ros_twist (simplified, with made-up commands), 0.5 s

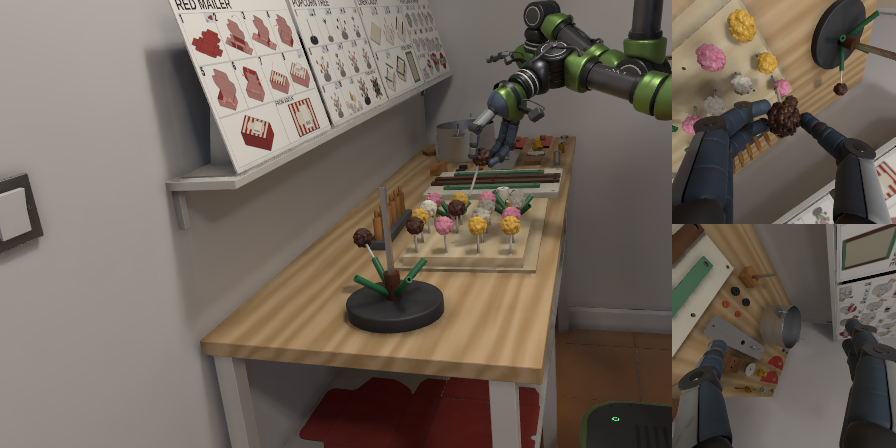R 458 -507 308, 68 -52 -52, 41 -31 86, 126, tips 0 -75 146, 12 74 147, -12 74 147. L 412 211 233, 46 24 -85, 48 74 47, 30, tips 0 25 145, 12 -23 146, -12 -23 147. Base. Camera 191 1496 507, 38 -88 -29, -92 -36 -12

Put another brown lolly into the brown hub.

right_twist: {linear: {x: 0.000, y: 0.001, z: 0.000}, angular: {x: 0.00, y: 0.00, z: 0.00}}
right_gripper: {position: 0.126}
right_thumb: {thumb_x: 0.000, thumb_y: 0.000, thumb_z: 0.000}
right_index: {index_x: 0.000, index_y: 0.000, index_z: 0.000}
right_middle: {middle_x: 0.000, middle_y: 0.000, middle_z: 0.000}
left_twist: {linear: {x: 0.007, y: 0.200, z: -0.103}, angular: {x: 0.40, y: -0.55, z: 0.23}}
left_gripper: {position: 0.016}
left_thumb: {thumb_x: 0.000, thumb_y: 0.000, thumb_z: 0.000}
left_index: {index_x: 0.000, index_y: 0.000, index_z: 0.000}
left_middle: {middle_x: 0.000, middle_y: 0.000, middle_z: 0.000}
cmd_vel: {linear: {x: 0.000, y: 0.000}, angular: {z: 0.000}}
